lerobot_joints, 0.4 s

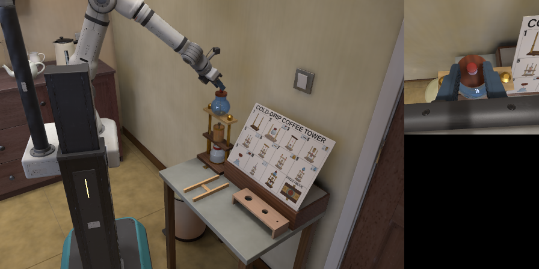R joints 101 16 113 57 24 101, 24 -590 415, 23 -63 -74, -94 -34 0, 31. Torso joints 537. Base. Camera -1246 -141 929, 83 -25 -49, -27 -96 3
{"j1.pos": 101.0, "j2.pos": 15.7, "j3.pos": 112.8, "j4.pos": 57.4, "j5.pos": 24.4, "j6.pos": 101.0, "grip.pos": 28, "t1.pos": 536.6, "forward.pos": 0.0, "left.pos": 0.0, "turn_left.pos": 0.0}

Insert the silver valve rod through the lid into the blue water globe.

{"j1.pos": 103.5, "j2.pos": 7.9, "j3.pos": 114.0, "j4.pos": 48.2, "j5.pos": 30.0, "j6.pos": 109.7, "grip.pos": 28, "t1.pos": 536.6, "forward.pos": 0.0, "left.pos": 0.0, "turn_left.pos": 0.0}
